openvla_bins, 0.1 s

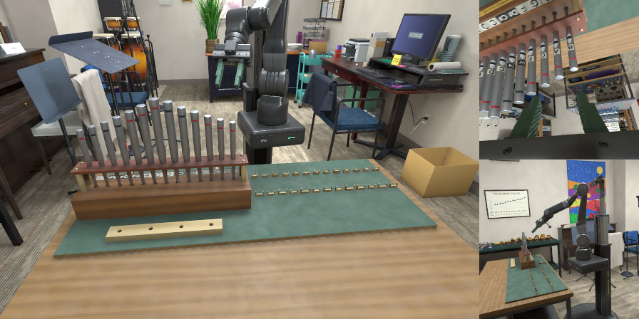R -35 -220 783, -16 94 -30, 98 10 -19, 45. Base. Camera 541, 0 -88 -48

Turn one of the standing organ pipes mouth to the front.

124 130 125 134 141 132 104 128 128 128
